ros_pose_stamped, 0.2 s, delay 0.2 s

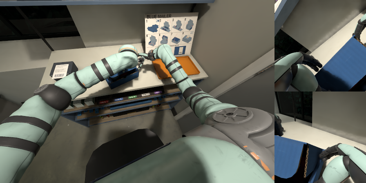R 583 -222 78, -9 63 -77, 99 14 -1, 70, tips 12 -2 104, 18 81 106, 4 81 105. L 550 -109 127, 16 3 -99, -97 -20 -16, 61, tips 12 -2 105, 18 -76 105, 3 -75 105. Base. Camera 138 -31 531, 46 -23 -86, -37 -93 5
right_pose: {position: {x: 0.5833, y: -0.2224, z: 0.0776}, orientation: {x: -0.618, y: -0.709, z: -0.221, w: 0.259}}
right_gripper: {position: 0.0700}
right_thumb: {thumb_x: 0.0124, thumb_y: -0.0019, thumb_z: 0.1045}
right_index: {index_x: 0.0178, index_y: 0.0807, index_z: 0.1056}
right_middle: {middle_x: 0.0036, middle_y: 0.0807, middle_z: 0.1051}
left_pose: {position: {x: 0.5504, y: -0.1087, z: 0.1266}, orientation: {x: -0.774, y: 0.628, z: -0.053, w: 0.061}}
left_gripper: {position: 0.0606}
left_thumb: {thumb_x: 0.0125, thumb_y: -0.0023, thumb_z: 0.1046}
left_index: {index_x: 0.0177, index_y: -0.0757, index_z: 0.1053}
left_middle: {middle_x: 0.0035, middle_y: -0.0754, middle_z: 0.1051}
base: {forward: 0.0000, left: 0.0000, turn_left: 0.000}

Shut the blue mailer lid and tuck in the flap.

right_pose: {position: {x: 0.5833, y: -0.2216, z: 0.0762}, orientation: {x: -0.618, y: -0.709, z: -0.218, w: 0.262}}
right_gripper: {position: 0.0692}
right_thumb: {thumb_x: 0.0126, thumb_y: -0.0017, thumb_z: 0.1045}
right_index: {index_x: 0.0178, index_y: 0.0808, index_z: 0.1055}
right_middle: {middle_x: 0.0031, middle_y: 0.0791, middle_z: 0.1056}
left_pose: {position: {x: 0.5544, y: -0.1103, z: 0.1077}, orientation: {x: -0.771, y: 0.620, z: -0.094, w: 0.115}}
left_gripper: {position: 0.0576}
left_thumb: {thumb_x: 0.0126, thumb_y: -0.0052, thumb_z: 0.1048}
left_index: {index_x: 0.0176, index_y: -0.0758, index_z: 0.1053}
base: {forward: -0.0001, left: 0.0000, turn_left: 0.000}
